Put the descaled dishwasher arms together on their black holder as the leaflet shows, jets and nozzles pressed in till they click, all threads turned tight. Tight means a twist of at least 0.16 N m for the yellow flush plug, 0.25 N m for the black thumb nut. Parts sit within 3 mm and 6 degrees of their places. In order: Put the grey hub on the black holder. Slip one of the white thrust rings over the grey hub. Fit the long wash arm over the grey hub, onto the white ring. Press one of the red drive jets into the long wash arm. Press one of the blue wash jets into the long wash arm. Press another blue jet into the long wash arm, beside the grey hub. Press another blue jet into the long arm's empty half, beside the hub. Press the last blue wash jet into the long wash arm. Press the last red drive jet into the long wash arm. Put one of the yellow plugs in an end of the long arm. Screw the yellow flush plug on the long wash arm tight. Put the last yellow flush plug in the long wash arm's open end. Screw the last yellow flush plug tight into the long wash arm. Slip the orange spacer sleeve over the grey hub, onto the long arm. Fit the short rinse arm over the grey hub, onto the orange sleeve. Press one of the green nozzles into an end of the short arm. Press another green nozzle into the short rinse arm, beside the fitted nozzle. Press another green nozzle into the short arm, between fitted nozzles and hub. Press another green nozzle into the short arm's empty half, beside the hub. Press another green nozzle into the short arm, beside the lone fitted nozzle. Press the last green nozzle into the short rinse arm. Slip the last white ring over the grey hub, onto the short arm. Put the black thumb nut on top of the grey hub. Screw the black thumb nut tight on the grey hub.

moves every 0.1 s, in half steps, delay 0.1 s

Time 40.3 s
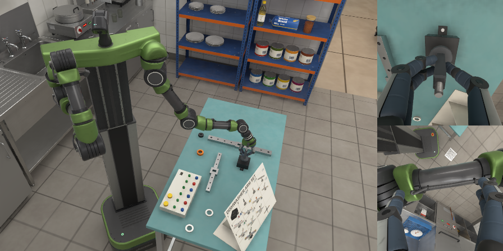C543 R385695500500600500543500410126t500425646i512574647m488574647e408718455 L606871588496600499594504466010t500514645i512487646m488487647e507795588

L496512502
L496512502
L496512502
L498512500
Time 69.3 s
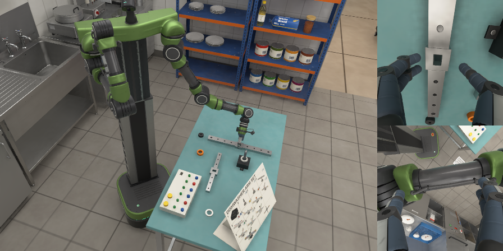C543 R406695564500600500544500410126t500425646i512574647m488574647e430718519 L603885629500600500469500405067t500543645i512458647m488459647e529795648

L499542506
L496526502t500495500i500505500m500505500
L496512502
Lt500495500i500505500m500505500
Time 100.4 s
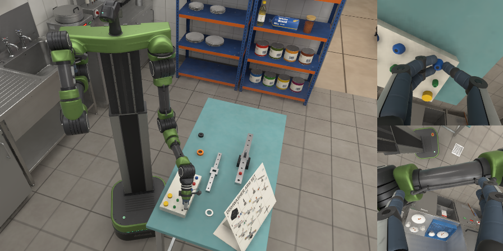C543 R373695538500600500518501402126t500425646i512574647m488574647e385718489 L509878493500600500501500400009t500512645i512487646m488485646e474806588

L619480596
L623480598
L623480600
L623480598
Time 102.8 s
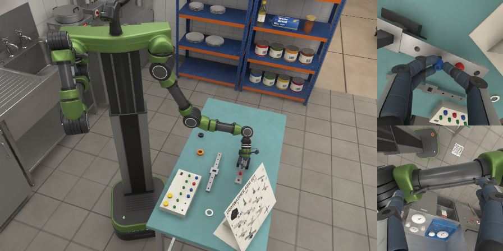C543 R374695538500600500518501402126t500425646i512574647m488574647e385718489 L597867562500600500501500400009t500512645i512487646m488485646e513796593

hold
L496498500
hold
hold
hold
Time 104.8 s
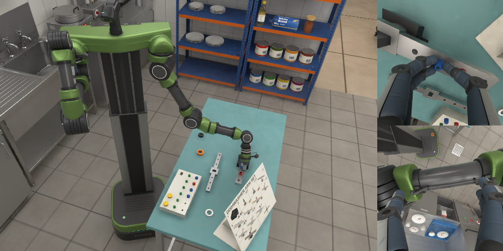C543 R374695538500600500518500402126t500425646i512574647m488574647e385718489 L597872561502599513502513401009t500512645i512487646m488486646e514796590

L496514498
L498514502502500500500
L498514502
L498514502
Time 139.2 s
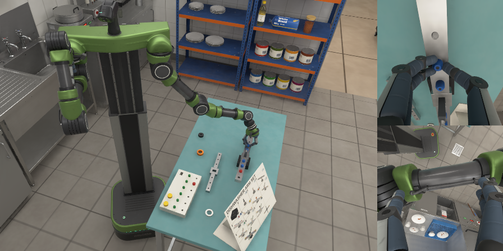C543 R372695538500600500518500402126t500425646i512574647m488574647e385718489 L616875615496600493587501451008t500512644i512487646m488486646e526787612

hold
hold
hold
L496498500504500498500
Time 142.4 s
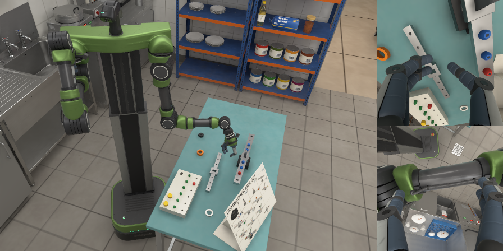C543 R374695538500600500518501402126t500425646i512574647m488574647e385718489 L573861578499600502568502426027t500522646i512478647m488478647e475807599

L364498393498528500500
L366498395498528500500
L366500395498526500500
L368506395498526502500
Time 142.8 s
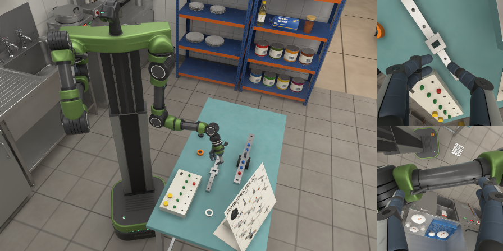C543 R373695538500600500518501402126t500425646i512574647m488574647e385718489 L551861561500600502556501417027t500522646i512478647m488478647e460807603

L371514397496526502500
L381536404496526500500
L394556417496522500500
L420564439498516500500
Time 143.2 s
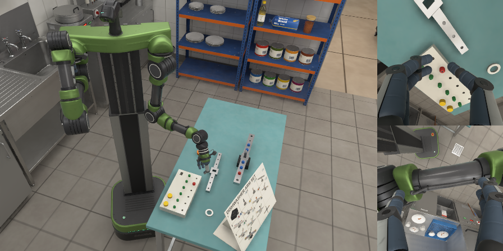C543 R373695538500600500518500402126t500425646i512574647m488574647e385718489 L531863544500600501543501410027t500522646i512478647m488478647e454805612

L446556461498510502500
L472538478
hold
hold
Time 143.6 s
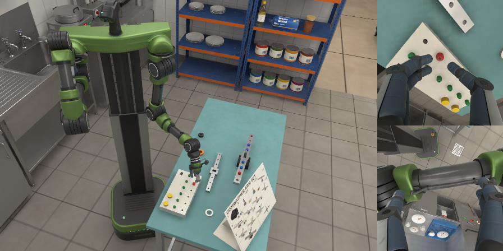C543 R373695538500600500518501402126t500425646i512574647m488574647e385718489 L520872536500600501536501407027t500522646i512478647m488478647e456805615

hold
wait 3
L500500504
hold
hold
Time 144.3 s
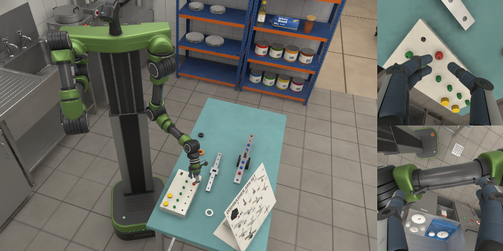C543 R373695538500600500518500402126t500425646i512574647m488574647e385718489 L520873535500600501536501407027t500522646i512478647m488478647e456805615

hold
L500512502
L500526502
L500542502498500498500
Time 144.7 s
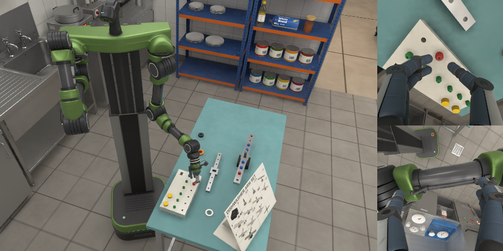C543 R373695538500600500518500402126t500425646i512574647m488574647e385718489 L520874535500600501536501407027t500522646i512478647m488478647e456805615

L500548502
L498544502
L498532502t500496500i500505500m500504500
L500518502t500495500i500506500m500505500
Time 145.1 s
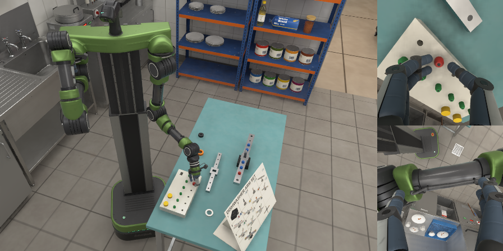C543 R373695538500600500518500402126t500425646i512574647m488574647e385718489 L520882535500600500536500407026t500522646i512479647m488478647e456805614

Lt500495500i500506500m500505500
L500502500t500495500i500506500m500505500
Lt500495500i500506500m500505500
Lt500495500i500506500m500505500
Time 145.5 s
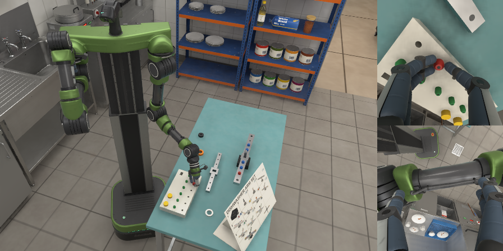C543 R373695538500600500518500402126t500425646i512574647m488574647e385718489 L520883535500600500536500407014t500516646i512486647m488484647e457805614

Lt500497499i500503499m500503499
Lt500490495i500508496m500508496
Lt500483491i500513493m500513494
Lt500481491i500515493m500514494
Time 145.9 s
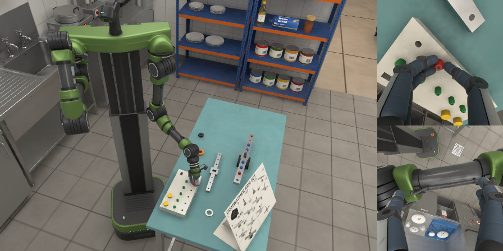C543 R373695538500600500518500402126t500425646i512574647m488574647e385718489 L520883535500600500536500407010t500514645i512488647m488486646e457805614

L500498502m500515494
L500490502t500483492
L498482502
L498478502
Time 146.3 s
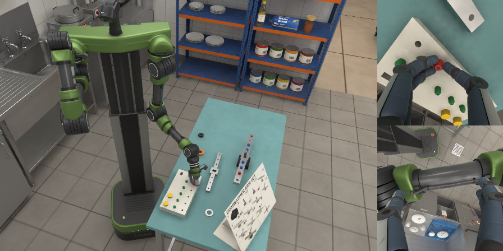C543 R373695538500600500518501402126t500425646i512574647m488574647e385718489 L520883535500600500536500407009t500513644i512488646m488486646e457805614

L503476506
L516480517500496500500
L533484533500490500500
L563486559500482500500
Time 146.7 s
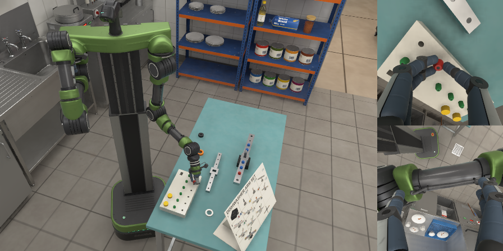C543 R373695538500600500518500402126t500425646i512574647m488574647e385718489 L521879536500600500537499407009t500513644i512488646m488486646e456805614

L588486583500474500500
L607484599500468500500
L614482607502466500500
L618480610502464500500
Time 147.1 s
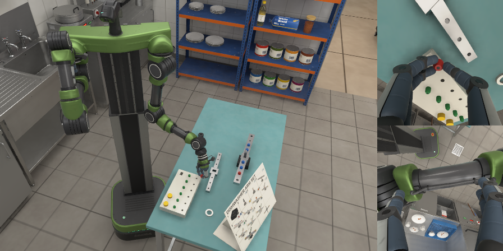C543 R373695538500600500518500402126t500425646i512574647m488574647e385718489 L535877549500600499550499413009t500513644i512488646m488486646e454805610

L620480610502464500500
L620482612502464500500
L620482610502464498500
L620480612502464498500
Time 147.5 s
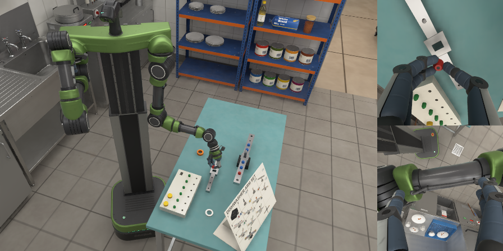C543 R373695538500600500518500402126t500425646i512574647m488574647e385718489 L554874566500600499566500425009t500513644i512488646m488486646e459806603

L618480612502464498500
L618480612502464500500
L620480610502464500500
L620480610502464500500
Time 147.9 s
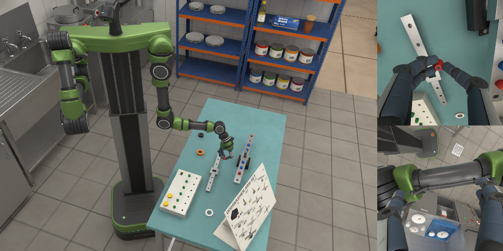C543 R374695538500600500518500402126t500425646i512574647m488574647e385718489 L573872583500600499579500439009t500513644i512488646m488486646e471807600

L620480610502464500500
L618480610502464498500
L618480610502464498500
L616480610502464498500
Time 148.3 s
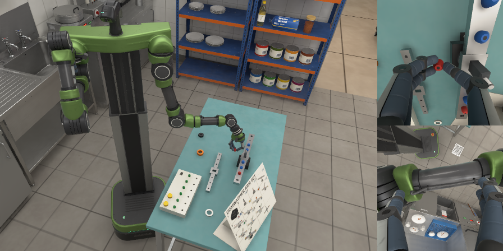C543 R374695538500600500518500402126t500425646i512574647m488574647e385718489 L593869600500600500590500456009t500513644i512488646m488486646e489805601

L616480610502466500500
L612482607500466500500
L603486597500468498500
L579494575500476498500
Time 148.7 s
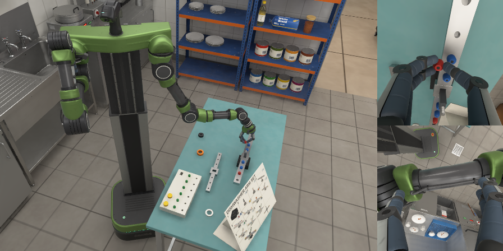C543 R374695538500600500518500402126t500425646i512574647m488574647e385718489 L612867617499600500597501474009t500513644i512488646m488486646e508799607

L551502552502484498500
L525504528
hold
hold
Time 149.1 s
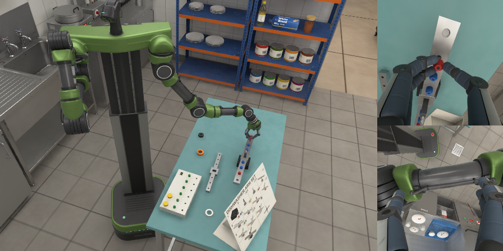C543 R374695538500600500518500402126t500425646i512574647m488574647e385718489 L620867626500600500599500483009t500513644i512488646m488486646e520791611

hold
hold
hold
L498502502
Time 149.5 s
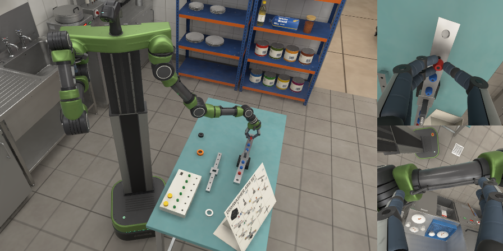C543 R374695538500600500518501402126t500425646i512574647m488574647e385718489 L620867626500600500599500483009t500513644i512488646m488486646e521791611

L498506502500500502500
L498510502502498504500
L498510502
L496512500
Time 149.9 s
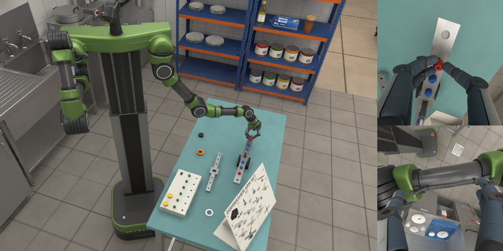C543 R374695538500600500518500402126t500425646i512574647m488574647e385718489 L621868626499600501599501484009t500513644i512488646m488486646e522791611

L496512500498500502500
L496514502t500484493m500516493
L498512504496500502500
L499512506494500503500
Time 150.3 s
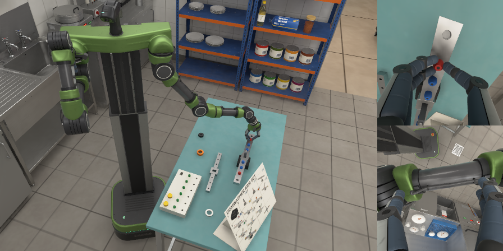C543 R374695538500600500518501402126t500425646i512574647m488574647e385718489 L620871626498600501599502484009t500513644i512488646m488486646e523790611

L501512506492500503500
L499514506490500503500
L501512506490500503500
L498512504490500503500
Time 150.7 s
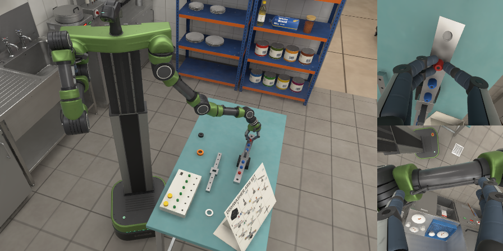C543 R374695538500600500518500402126t500425646i512574647m488574647e385718489 L621873626496600496599503484008t500513644i512488646m488486646e526787613

L498514504492500503500
L498514504494500501500
L498514504496500500500
L498514502
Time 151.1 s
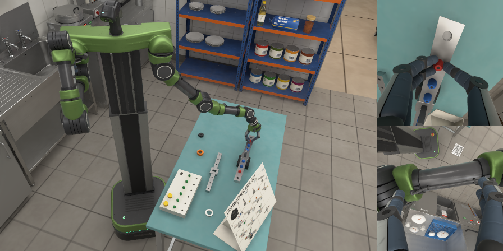C543 R374695538500600500518500402126t500425646i512574647m488574647e385718489 L621875627495600492599504484008t500513644i512488646m488486646e530784615

L496516502
L496518502
L496518500
L498520500
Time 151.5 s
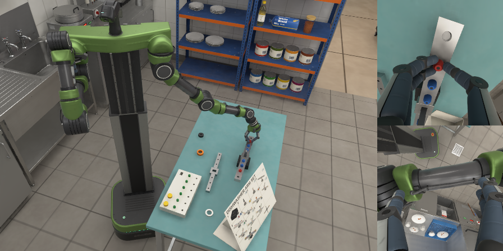C543 R373695538500600500518500402126t500425646i512574647m488574647e385718489 L621877627495600492599504484008t500513644i512488646m488486646e532781616

L498522500
L498526500
L500498502t500484492m500514495
L498502502
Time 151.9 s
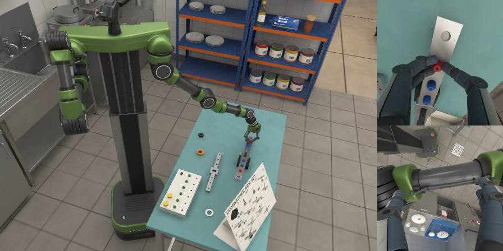C543 R372695538500600501518500402126t500425646i512574647m488574647e385718489 L621877627495599491599504484008t500511643i512487646m488484645e535778617

hold
L504508500
hold
hold
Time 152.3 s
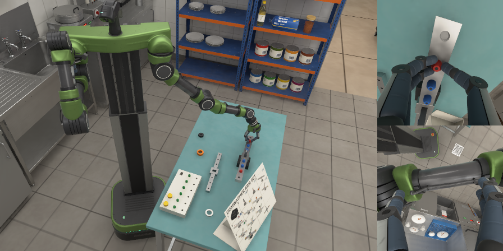C543 R373695538500600500518501402126t500425646i512574647m488574647e385718489 L621877627494599492599505484008t500510643i512487646m488483646e533781616

L500500498504500496500
L497490494510500495500
L497482492515500493500
L497476492515500493500
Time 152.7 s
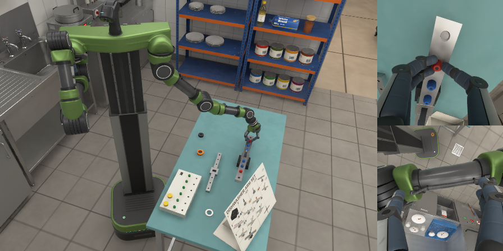C543 R373695538500600500518500402126t500425646i512574647m488574647e385718489 L621876627495600494599504484008t500511643i512487646m488484646e531783615

L495478494512500495500
hold
L494490501504500498500
Lt500489496i500510496m500511497
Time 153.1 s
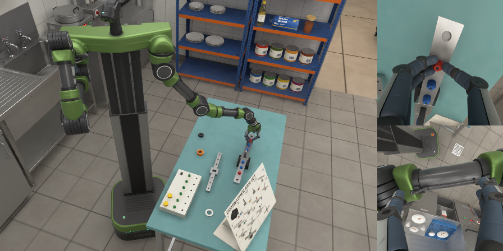C543 R374695538500600501518501402126t500425646i512574647m488574647e385718489 L621873626498600501599502484008t500511643i512488646m488484646e525788612

Lm500510497
Li500509497
Lm500510497
hold
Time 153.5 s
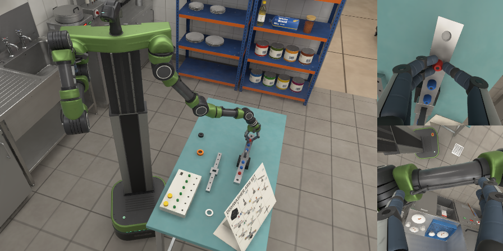C543 R374695538500600500518500402126t500425646i512574647m488574647e385718489 L621873626498600501599502484009t500512644i512488646m488484646e524789612

hold
Lt500494498i500505498m500505499
Lt500500499i500501500m500501500
L498496502t500501500i500498500m500499500
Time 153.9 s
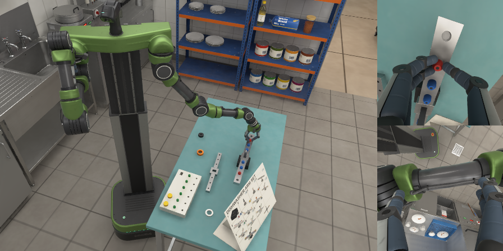C543 R374695538500600500518501402126t500425646i512574647m488574647e385718489 L620873626498600501599502484009t500512644i512487647m488484646e524789612

L498494502t500502500i500497500m500497500
L498482502t500503500i500496500m500496500
L496470498t500507501i500492500m500494500
L483464489500506500500t500507501m500495500
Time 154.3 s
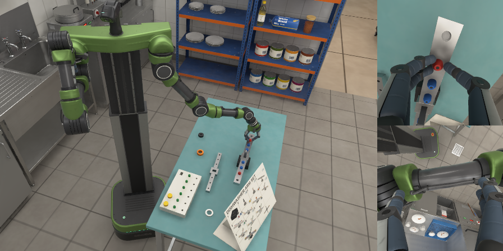C543 R374695538500600500518500402126t500425646i512574647m488574647e385718489 L621872626498600501599502484016t500516644i512484647m488480647e523789611

L466464473500512500500m500497500
L435472445498522500500t500508501i500493500m500495500
L411476421498530500500t500507500m500496500
L389484403498538500500
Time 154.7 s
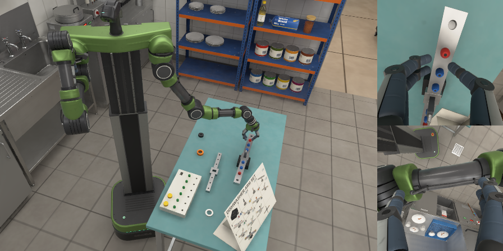C543 R374695538500600500518500402126t500425646i512574647m488574647e385718489 L615867621499600501597502477032t500524646i512476647m488475647e517794609

L378490394498542500500
L372496389498544502500t500501500
L372498389498544502500
L372500389498544502500
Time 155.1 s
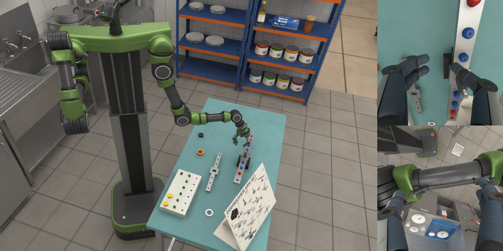C543 R374695538500600500518501402126t500425646i512574647m488574647e385718489 L596865604499600501589502455038t500528645i512473647m488473647e497803603

L372500389498544500500
L372500389498544500500
L372500389498544500500
L372498389498544502500
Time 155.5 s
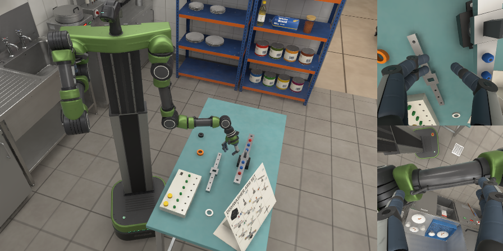C543 R374695538500600500518500402126t500425646i512574647m488574647e385718489 L576865586499600502576502435038t500528645i512473647m488473647e479807600

L372500389498544502500
L374498389498544500500
L374500391498544500500
L374500391496544500500
